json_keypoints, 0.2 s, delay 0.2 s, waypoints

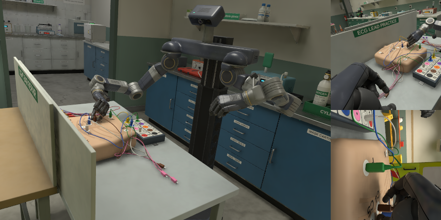R 598 -232 101, 69 22 -69, -14 97 17, 12, tips 13 28 124, 16 67 125, 7 44 69, -10 40 61, -22 40 55. L 416 324 259, -18 -50 -85, -75 63 -21, 11, tips 15 -28 125, 15 -65 126, 7 -43 74, -10 -41 66, -21 -39 60. Base. Camera 1309 772 590, -74 -59 -33, -65 76 10
{"right": {"points": [514.9, -258.3, 183.5, 600.0, -247.3, 98.1, 595.5, -216.2, 103.6], "thumb": [13.1, 28.4, 124.0], "index": [15.6, 66.5, 125.2], "middle": [6.7, 43.9, 68.6], "ring": [-10.0, 40.1, 61.1], "little": [-21.8, 40.3, 55.1]}, "left": {"points": [437.7, 383.3, 361.0, 404.3, 333.5, 255.9, 427.3, 314.1, 262.3], "thumb": [14.8, -28.4, 124.6], "index": [15.0, -65.2, 125.6], "middle": [6.6, -43.3, 73.9], "ring": [-9.9, -40.7, 66.2], "little": [-21.1, -39.2, 59.5]}, "base": [0.0, 0.0, 0.000]}

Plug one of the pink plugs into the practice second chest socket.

{"right": {"points": [503.3, -259.1, 204.8, 588.3, -247.8, 119.4, 583.8, -217.2, 124.8], "thumb": [14.7, 28.6, 123.7], "index": [15.6, 66.2, 124.9], "middle": [5.9, 44.0, 73.3], "ring": [-9.9, 40.2, 64.1], "little": [-21.1, 39.3, 58.3]}, "left": {"points": [437.8, 383.9, 360.6, 404.5, 333.8, 255.7, 427.2, 314.7, 262.0], "thumb": [15.1, -29.0, 124.6], "index": [14.8, -64.9, 125.7], "middle": [6.5, -43.5, 73.1], "ring": [-9.9, -40.8, 65.7], "little": [-21.7, -38.9, 59.6]}, "base": [0.0, 0.4, 0.000]}
